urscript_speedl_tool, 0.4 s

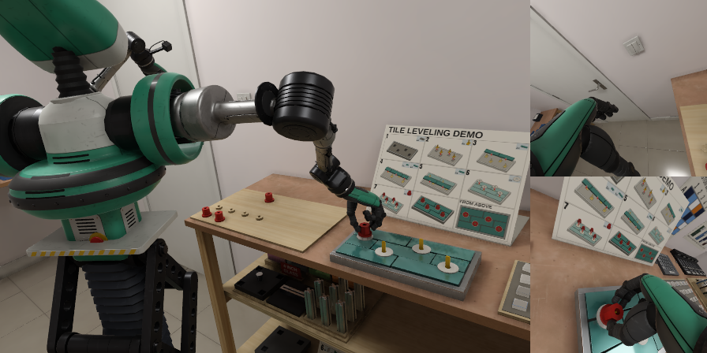R 212 495 902, 1 100 -1, 98 0 18, 27, tips 15 25 124, 24 68 125, 6 68 125, -10 40 66, -21 39 60. L -380 117 1342, 0 100 0, -18 0 -98, 96, tips 15 12 123, 21 -106 124, 4 -106 125, -13 -107 122, -28 -104 102. Base. Camera 1412, -4 33 94, 99 13 0

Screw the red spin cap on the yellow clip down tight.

speedl(in_tool([0.002, -0.002, 0.003, -0.01, 0.01, 0.30]), a=5) # right
rq_move(232) # right
set_thumb([0.000, 0.012, -0.002]) # right
set_index([-0.002, -0.006, 0.001]) # right
set_middle([0.000, -0.007, 0.000]) # right
set_ring([0.000, 0.000, 0.000]) # right
set_little([0.000, 0.000, 0.000]) # right
speedl(in_tool([0.000, 0.000, 0.000, 0.00, 0.00, 0.00]), a=5) # left
rq_move(0) # left
set_thumb([0.000, 0.000, 0.000]) # left
set_index([0.000, 0.000, 0.000]) # left
set_middle([0.000, 0.000, 0.000]) # left
set_ring([0.000, 0.000, 0.000]) # left
set_little([0.000, 0.000, 0.000]) # left
set_base([0.000, 0.000, 0.000])
